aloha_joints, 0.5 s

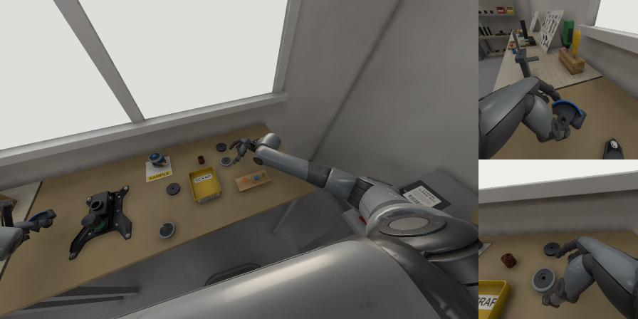R joints 25 46 -46 92 46 -31 65, 630 -133 57, 2 65 -76, 99 -12 -8, 51, tips 17 0 124, 28 92 125, 6 44 74, -13 40 67. L joints -23 70 10 96 -150 53 -62, 467 605 98, 57 -3 -82, 4 -100 7, 27, tips 16 -14 124, 26 -72 125, 6 -44 67, -13 -41 59. Torso joints 715. Base. Camera 123 -20 664, 60 -17 -78, -27 -96 0
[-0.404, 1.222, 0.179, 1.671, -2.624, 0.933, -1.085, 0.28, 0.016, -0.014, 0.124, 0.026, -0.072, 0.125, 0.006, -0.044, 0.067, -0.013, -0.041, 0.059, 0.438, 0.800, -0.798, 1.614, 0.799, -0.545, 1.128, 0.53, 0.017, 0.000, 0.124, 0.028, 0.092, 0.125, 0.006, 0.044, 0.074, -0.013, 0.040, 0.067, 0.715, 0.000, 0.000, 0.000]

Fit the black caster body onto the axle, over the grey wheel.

[-0.825, 1.311, 0.486, 1.981, -2.405, 0.746, -1.306, 0.13, 0.018, -0.031, 0.121, 0.025, -0.057, 0.121, 0.006, -0.045, 0.064, -0.013, -0.042, 0.057, 0.438, 0.800, -0.798, 1.615, 0.797, -0.545, 1.129, 0.54, 0.017, 0.000, 0.124, 0.028, 0.092, 0.125, 0.006, 0.044, 0.074, -0.013, 0.040, 0.067, 0.715, 0.000, 0.000, 0.000]
